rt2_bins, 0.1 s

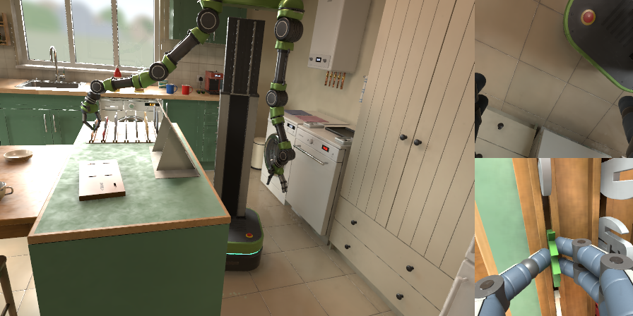R 113 -839 922, -3 13 -99, -25 96 13, 1, tips 0 -10 145, 12 8 147, -12 8 147. L 145 266 628, 8 5 -100, -82 -56 -10, 126, tips 0 75 145, 12 -74 147, -12 -74 147. Base. Camera 1843 -178 1427, -93 10 -34, 7 99 9

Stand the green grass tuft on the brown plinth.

0 128 128 128 128 128 128 255 128 129 127 128 127 128 128 127 128 128 128 128 128 128 128 0 128 128 128 128 128 128 128 128 128 128 128 128
